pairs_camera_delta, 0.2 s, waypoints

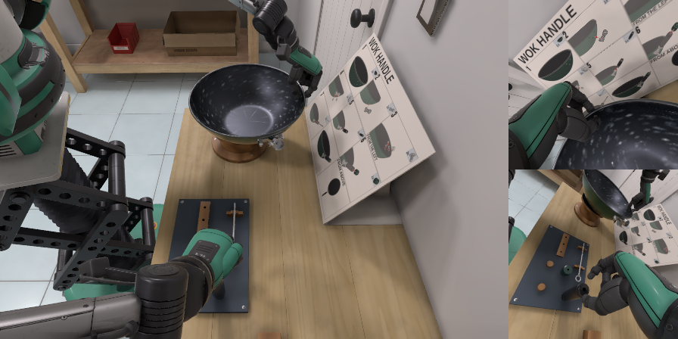R -74 171 510, 2 62 79, 27 -76 59, 16, tips 15 26 125, 22 71 127, 0 43 74, -10 41 66, -22 39 59. L 122 -195 791, -8 63 77, -99 1 -12, 0, tips 15 -41 122, 16 -55 124, 7 -44 64, -10 -41 57, -21 -41 52. Base. Camera 646, -1 -62 -78

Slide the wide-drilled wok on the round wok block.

R: position x=-1 y=+0 z=+0 grip=-1 thumb thumb_x=+0 thumb_y=+0 thumb_z=+0 index index_x=-1 index_y=-1 index_z=+0 middle middle_x=-1 middle_y=+1 middle_z=+0 ring ring_x=+0 ring_y=+0 ring_z=-1 little little_x=+0 little_y=+0 little_z=+0 | L: position x=-8 y=+1 z=+0 rotation rx=+0.0 ry=-0.1 rz=+0.1 thumb thumb_x=+0 thumb_y=-4 thumb_z=-1 index index_x=+1 index_y=+8 index_z=-3 middle middle_x=+0 middle_y=-1 middle_z=-2 ring ring_x=-1 ring_y=-1 ring_z=-1 little little_x=+0 little_y=-1 little_z=-1 | base forward=+0 left=+0 turn_left=+0.0
